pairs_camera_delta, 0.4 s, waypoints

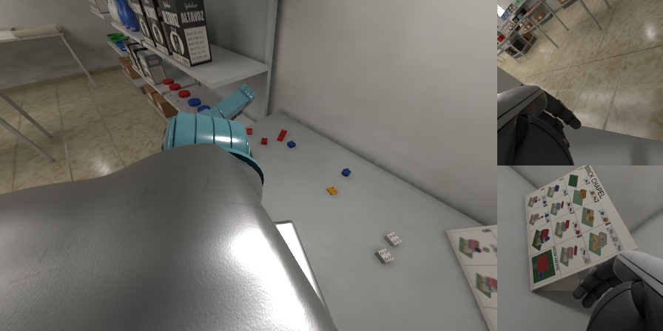R 449 446 69, 0 66 75, 88 -36 32, 51, tips 15 14 124, 21 80 125, 4 79 125. L -120 -164 828, -1 67 75, 100 -2 2, 52, tips 15 -1 124, 15 -93 126, 6 -43 74. Base. Head 78 49. Camera 583, 0 -66 -75

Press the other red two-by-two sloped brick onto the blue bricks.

R: position x=+0 y=+0 z=+0 grip=+1 thumb thumb_x=+0 thumb_y=-1 thumb_z=+0 index index_x=+0 index_y=+0 index_z=+0 middle middle_x=+0 middle_y=+0 middle_z=+0 | L: position x=+0 y=+9 z=+12 rotation rx=+0.6 ry=-0.1 rz=-0.4 thumb thumb_x=+0 thumb_y=+0 thumb_z=+0 index index_x=+0 index_y=-1 index_z=+0 middle middle_x=+0 middle_y=+0 middle_z=+0
